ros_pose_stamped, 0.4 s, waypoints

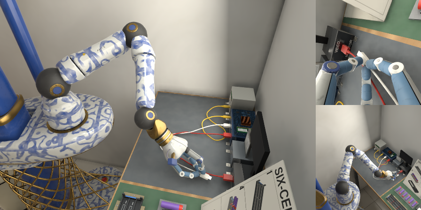R 535 -254 32, 63 -41 -66, -55 36 -75, 7, tips 0 -21 146, 7 0 142, -8 -1 142. Base. Camera 392 -667 651, 4 79 -62, 100 -8 -4
pose: {position: {x: 0.5345, y: -0.2540, z: 0.0318}, orientation: {x: -0.434, y: 0.801, z: -0.362, w: 0.196}}
gripper: {position: 0.0073}
thumb: {thumb_x: 0.0000, thumb_y: -0.0206, thumb_z: 0.1465}
index: {index_x: 0.0068, index_y: -0.0003, index_z: 0.1419}
middle: {middle_x: -0.0075, middle_y: -0.0005, middle_z: 0.1422}
base: {forward: 0.0000, left: 0.0000, turn_left: 0.000}

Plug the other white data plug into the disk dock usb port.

pose: {position: {x: 0.5590, y: -0.2242, z: 0.0662}, orientation: {x: -0.470, y: 0.781, z: -0.352, w: 0.213}}
gripper: {position: 0.0055}
thumb: {thumb_x: 0.0000, thumb_y: -0.0208, thumb_z: 0.1465}
index: {index_x: -0.0061, index_y: -0.0012, index_z: 0.1343}
middle: {middle_x: 0.0047, middle_y: -0.0005, middle_z: 0.1358}
base: {forward: 0.0002, left: 0.0000, turn_left: 0.000}
